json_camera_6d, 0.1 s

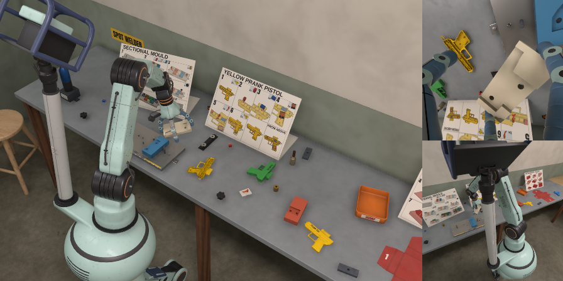R -152 -43 1932, 22 79 57, -7 -58 81, 126, tips 0 -62 149, 67 33 148, -69 33 148. Base. Camera 1444, 0 -73 -68
{"arm": {"position": [-0.152, -0.043, 1.932], "rotation": [-0.972, 0.220, 0.077, -0.066, -0.576, 0.815], "gripper": 0.126, "thumb": [0.000, -0.062, 0.149], "index": [0.067, 0.033, 0.148], "middle": [-0.069, 0.033, 0.148]}, "base": [0.000, 0.000, 0.000]}

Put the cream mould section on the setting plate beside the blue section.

{"arm": {"position": [-0.152, -0.043, 1.930], "rotation": [-0.973, 0.220, 0.077, -0.066, -0.579, 0.813], "gripper": 0.111, "thumb": [0.000, -0.062, 0.149], "index": [0.052, 0.030, 0.152], "middle": [-0.052, 0.030, 0.151]}, "base": [0.011, 0.021, 0.000]}
